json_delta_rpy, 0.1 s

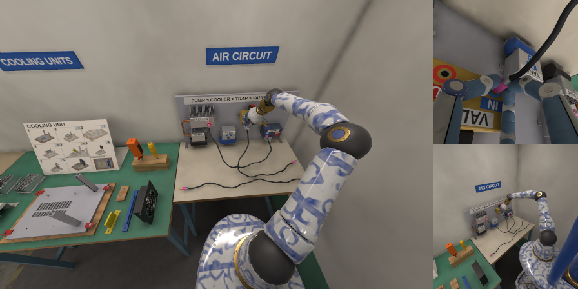R 661 -89 211, 41 24 -88, -16 97 19, 7, tips 0 -16 145, 6 8 143, -4 8 143. Base. Camera 18 143 735, 69 -6 -72, -9 -100 0

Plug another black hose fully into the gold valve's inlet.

{"arm": {"position": {"x": -2.3, "y": 0.2, "z": -0.5}, "rotation": {"roll": 0.2, "pitch": -4.0, "yaw": -1.0}, "grip": 0.00, "thumb": {"thumb_x": 0.0, "thumb_y": -14.0, "thumb_z": 9.0}, "index": {"index_x": 13.0, "index_y": 9.0, "index_z": 13.0}, "middle": {"middle_x": -12.0, "middle_y": 10.0, "middle_z": 13.0}}}
